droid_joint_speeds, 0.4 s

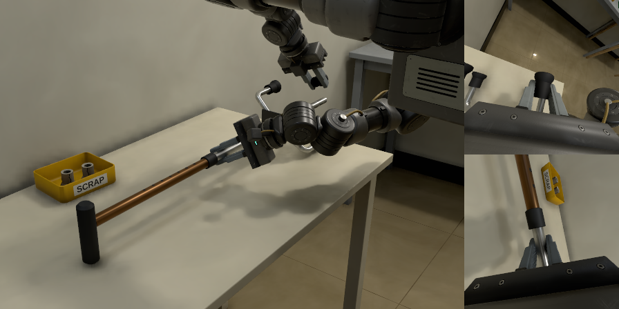R joints 33 -11 -82 79 32 -52 -52, 517 224 74, 75 46 -47, 50 8 86, 18. L joints 93 5 -110 85 -34 16 106, 506 -121 176, -13 -60 -79, -93 -21 31, 26. Torso joints 761. Base. Camera -341 1004 607, 66 -63 -42, -69 -72 0

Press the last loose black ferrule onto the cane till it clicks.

[0.00, 0.00, 0.00, 0.00, 0.00, 0.00, 0.00, 1.00, -0.15, -0.09, -0.14, 0.02, 0.23, -0.18, -0.16, 0.99, -0.001, 0.000, 0.000, 0.000]
